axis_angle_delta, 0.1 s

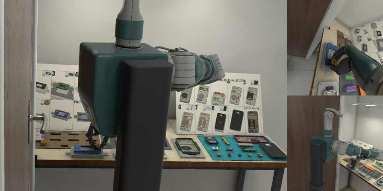R 491 -80 41, 1 2 -100, 55 84 3, 16, tips 16 31 124, 23 63 125, 6 62 124, -10 42 56, -22 41 51. Base. Camera -1098 444 768, 88 -39 -29, -38 -92 9

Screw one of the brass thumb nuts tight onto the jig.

position: -0.2 0.1 -0.1; rotation: 0.00 0.01 -1.00 14.1; gripper: 0.1; thumb: 0.3 2.3 -0.8; index: -0.1 -1.2 -0.4; middle: 0.0 -1.0 -0.4; ring: 0.0 0.0 0.0; little: 0.1 0.0 0.0
base: 0.0 0.0 0.0
